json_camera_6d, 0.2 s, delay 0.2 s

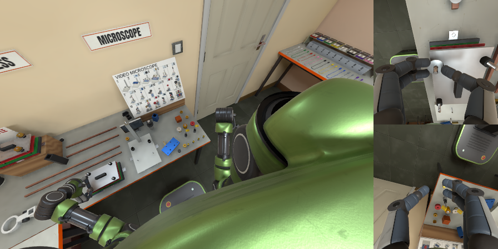R 217 27 795, 0 52 85, -63 66 -41, 26, tips 0 -22 145, 12 21 147, -12 21 146. L -552 374 711, 0 53 85, -32 -80 50, 19, tips 0 18 128, 12 -18 130, -12 -18 130. Base. Camera 879, 0 -52 -85
{"right": {"position": [0.217, 0.027, 0.795], "rotation": [0.778, 0.536, -0.327, -0.628, 0.663, -0.408], "gripper": 0.026, "thumb": [0.000, -0.022, 0.145], "index": [0.012, 0.021, 0.147], "middle": [-0.012, 0.021, 0.146]}, "left": {"position": [-0.552, 0.374, 0.711], "rotation": [-0.946, 0.274, -0.172, -0.324, -0.804, 0.498], "gripper": 0.019, "thumb": [0.000, 0.018, 0.128], "index": [0.012, -0.018, 0.130], "middle": [-0.012, -0.018, 0.130]}, "base": [0.000, 0.000, 0.000]}

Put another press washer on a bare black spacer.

{"right": {"position": [0.217, 0.027, 0.795], "rotation": [0.778, 0.537, -0.326, -0.628, 0.663, -0.408], "gripper": 0.026, "thumb": [0.000, -0.022, 0.145], "index": [0.012, 0.022, 0.146], "middle": [-0.012, 0.021, 0.147]}, "left": {"position": [-0.553, 0.363, 0.695], "rotation": [-0.946, 0.274, -0.172, -0.324, -0.804, 0.500], "gripper": 0.029, "thumb": [0.000, 0.023, 0.129], "index": [0.012, -0.023, 0.130], "middle": [-0.012, -0.023, 0.130]}, "base": [0.000, 0.000, 0.000]}
